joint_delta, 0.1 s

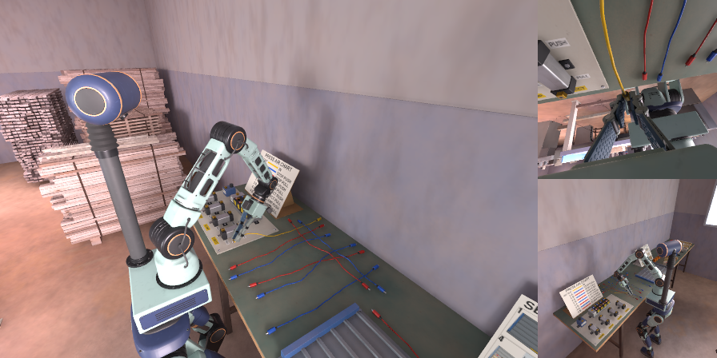R joints -13 37 10 107 4 74 13, 301 151 110, -62 -7 -78, 13 -99 -1, 13. Torso joints 368. Base. Camera -15 -695 818, 45 78 -43, 86 -50 -2

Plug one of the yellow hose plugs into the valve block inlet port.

R489443508474459539473488 B500500500
